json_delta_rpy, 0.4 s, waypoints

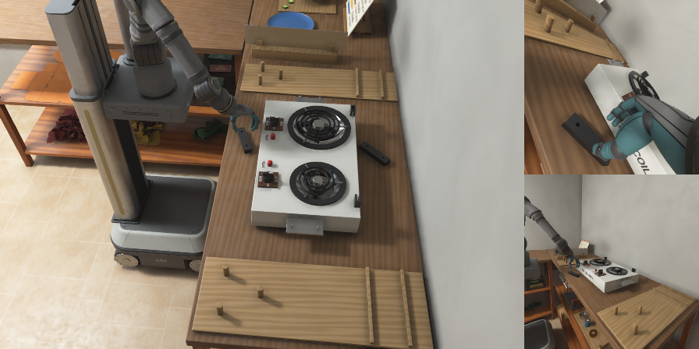R 393 -177 65, 1 0 -100, 94 34 0, 41, tips 13 12 105, 18 67 105, 3 66 106. Base. Camera 562 -1340 1140, -6 67 -74, 100 9 0

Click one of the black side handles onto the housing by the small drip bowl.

{"arm": {"position": {"x": -2.0, "y": 1.1, "z": -47.9}, "rotation": {"roll": 0.4, "pitch": 0.5, "yaw": 0.0}, "grip": 0.52, "thumb": {"thumb_x": 0.2, "thumb_y": 0.0, "thumb_z": 0.0}, "index": {"index_x": 0.0, "index_y": 0.1, "index_z": 0.0}, "middle": {"middle_x": 0.0, "middle_y": 0.1, "middle_z": 0.0}}, "base": {"forward": 0.0, "left": -0.1, "turn_left": 0.0}}
